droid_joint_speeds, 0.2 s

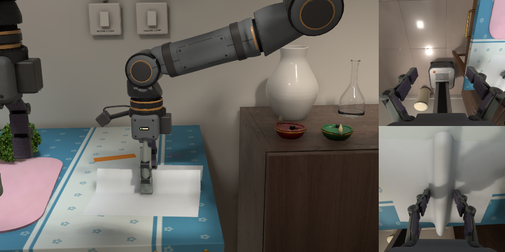R joints 13 19 59 20 -73 -4, 459 -378 18, 1 0 -100, -10 -100 0, 56. L joints 53 -22 25 -13 -81 20, 604 -10 181, 0 0 -100, 0 -100 0, 106. Torso joints 859. Camera 407 525 393, -3 -96 -28, -100 4 -1

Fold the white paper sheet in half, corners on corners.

[-0.05, 0.02, 0.15, 0.02, -0.09, 0.05, 0.56, -0.07, 0.00, 0.12, -0.02, -0.05, -0.02, 0.00, 0.000]
